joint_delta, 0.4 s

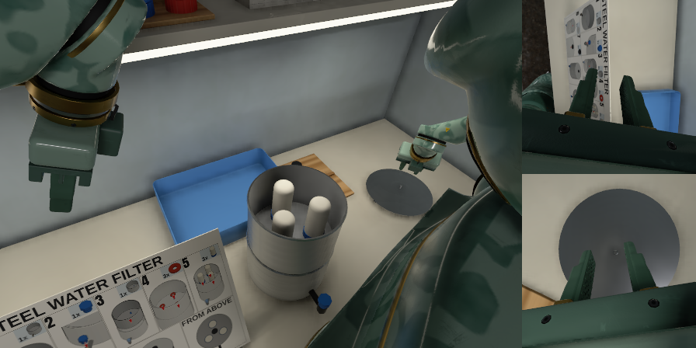R joints 63 91 -108 90 -142 45 87, 285 -678 120, 18 -42 -89, -93 -37 -1, 36. L joints 132 34 -103 111 -122 127 90, 416 191 521, 26 33 -91, 88 -46 9, 28. Torso joints 455. Base. Camera 91 196 784, 51 -51 -69, -68 -73 3

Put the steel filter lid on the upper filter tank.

R488483492483492480529500 L500499500499500500500500
